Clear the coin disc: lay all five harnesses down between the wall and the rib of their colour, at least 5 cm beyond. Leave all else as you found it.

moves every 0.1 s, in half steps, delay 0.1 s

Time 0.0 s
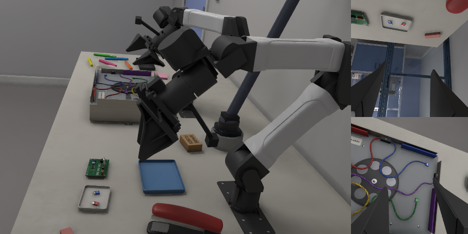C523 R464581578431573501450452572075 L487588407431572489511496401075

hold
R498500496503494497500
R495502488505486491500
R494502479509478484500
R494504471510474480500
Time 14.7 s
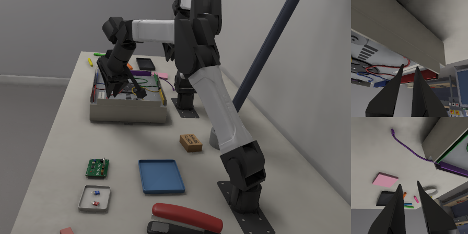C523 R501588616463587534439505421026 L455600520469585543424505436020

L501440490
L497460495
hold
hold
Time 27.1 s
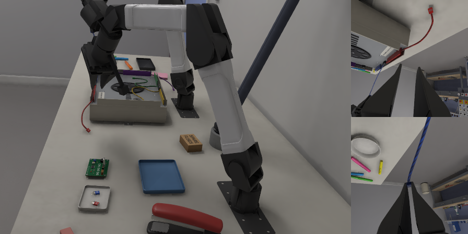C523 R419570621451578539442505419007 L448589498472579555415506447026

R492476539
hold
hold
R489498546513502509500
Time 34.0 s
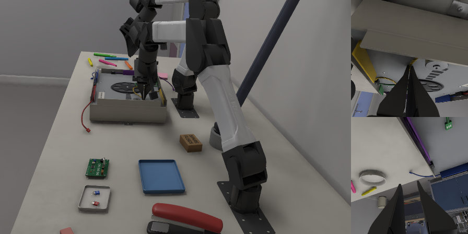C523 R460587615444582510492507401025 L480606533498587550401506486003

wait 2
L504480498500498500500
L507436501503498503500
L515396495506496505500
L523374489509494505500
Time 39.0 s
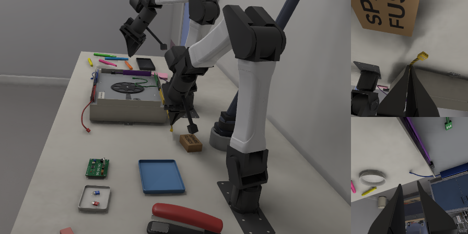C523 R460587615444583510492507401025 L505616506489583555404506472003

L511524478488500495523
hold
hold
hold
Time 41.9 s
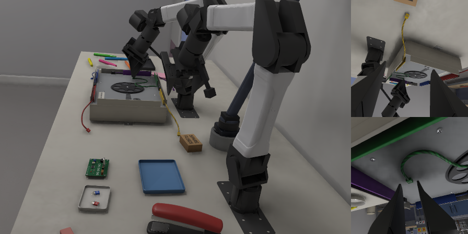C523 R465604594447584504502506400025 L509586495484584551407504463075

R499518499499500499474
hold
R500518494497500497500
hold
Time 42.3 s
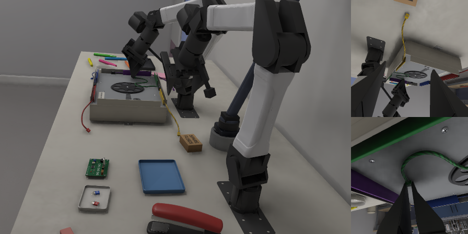C523 R465604595446584505502507400008 L509586495483584551407504463075

hold
hold
R504478501499506499500
R509436508500514500500
R515398519500524503500
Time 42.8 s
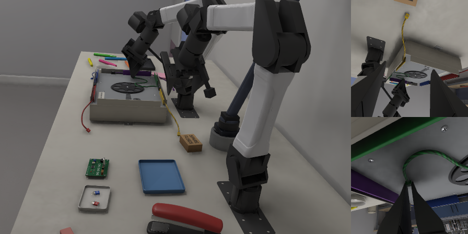C523 R465602595447585505499506400007 L509586495483584551407504463075

R522380533502534504500
R534386543500538503500
R543400551500538500500
R549412557499536499500
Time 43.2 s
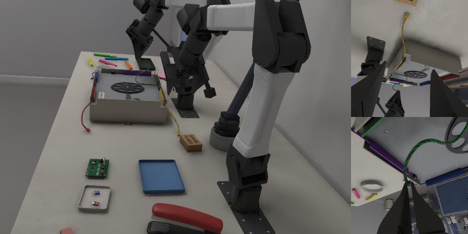C523 R470581602448584517478506403007 L509586495483584551407504463075

R553418561497536500500
R558418567500536503500
R556422576504536504500
R542434588512530505500
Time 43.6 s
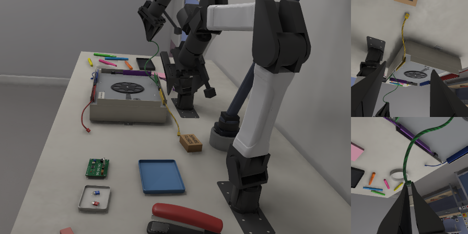C523 R480565615453583529454506411007 L509586495483584551407504463075

R529456600519524506500
R517508595514518505500
R504552589511514502500
R495558587514510502500
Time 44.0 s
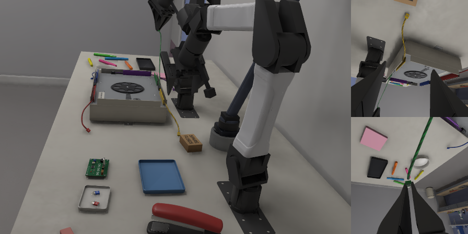C523 R486563629458582539441507420007 L509586495483584551407504463075

R493542574517508502500
R495518557
hold
hold
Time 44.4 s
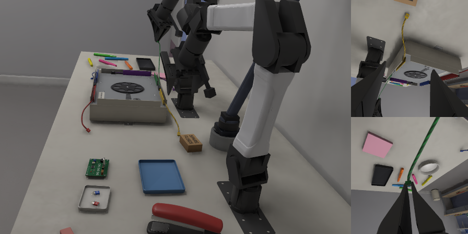C523 R486573635459582540438507422007 L509586495483584551407504463075

hold
R493510553517502505500
R490534566
R487560569514502502500
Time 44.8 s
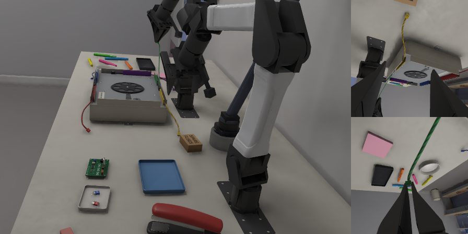C523 R485576637459582540438507422007 L509586495483584551407504463075

R487568563514500502500
R489570557
R490566550517500502500
R484560542
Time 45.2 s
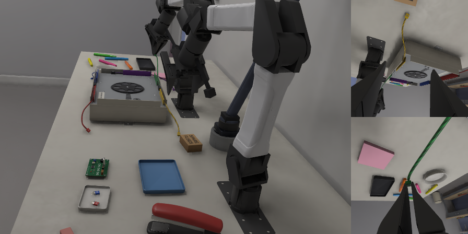C523 R484592641459583538438505422007 L509586495483584551407504463075

R474556536516502500500
R465556528514502502500
R463554518511502502500
R475556504507504501500
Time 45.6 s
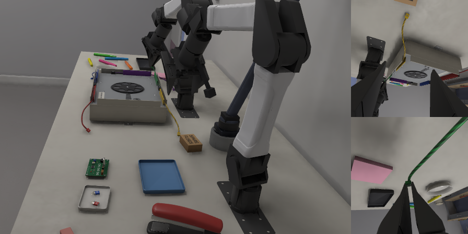C523 R480606641460583538438505422007 L509586495483584551407504463075

R490552499506504500500
R496534504
hold
hold
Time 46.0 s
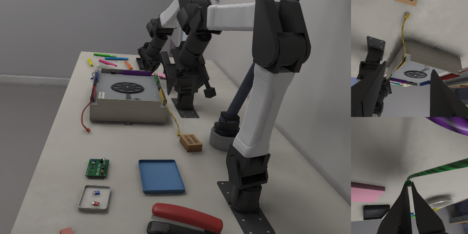C523 R478615638461584537437505423007 L509586495483584551407504463075

hold
hold
hold
hold
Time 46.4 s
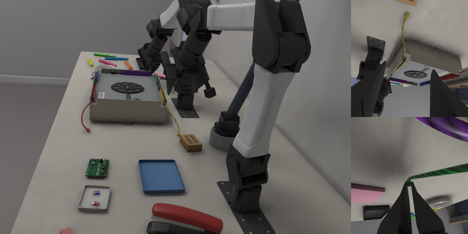C523 R478615638461584537437505423007 L509586495483584551407504463075

R494500516507502501518
hold
hold
hold
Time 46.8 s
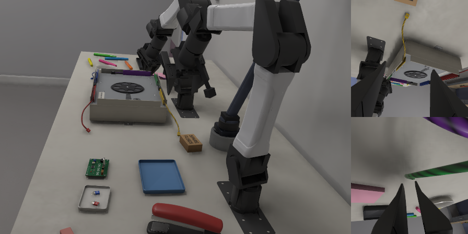C523 R478615639461583539436505423025 L509586495483584551407504463075

R499502507
hold
hold
R505472497499500499500
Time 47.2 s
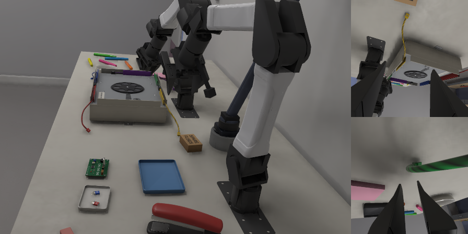C523 R478614639460583540436506423025 L509586495483584551407504463075

R512440489496498499500
R511400488
R508378491503498503540
R505368486506498502540
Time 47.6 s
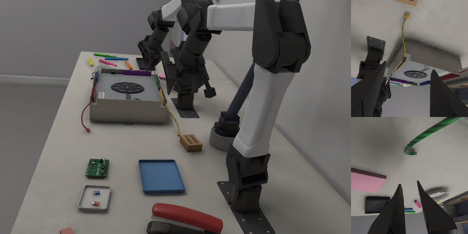C523 R480600637461584537437504423039 L509586495483584551407504463075

R506376478506498502536
R507396477
R506422481
R503454487501498501500
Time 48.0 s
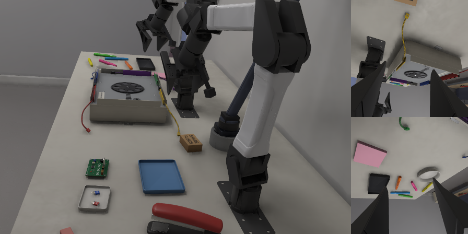C523 R481581633460583538437505422075 L509586495483584551407504463075

R501476493
hold
hold
hold
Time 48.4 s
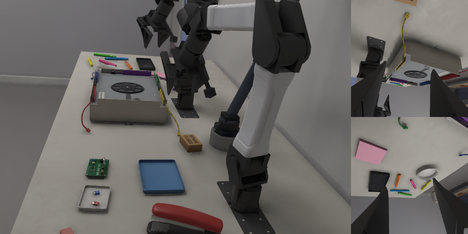C523 R481579632460583538437505422075 L509586495483584551407504463075

hold
hold
hold
hold
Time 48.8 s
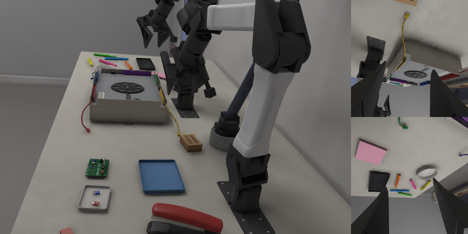C523 R481579632460583538437505422075 L509586495483584551407504463075

hold
hold
hold
hold
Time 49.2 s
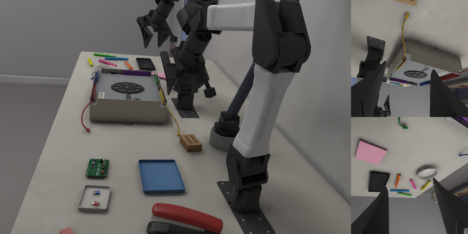C523 R481579632460583538437505422075 L509586495483584551407504463075

done
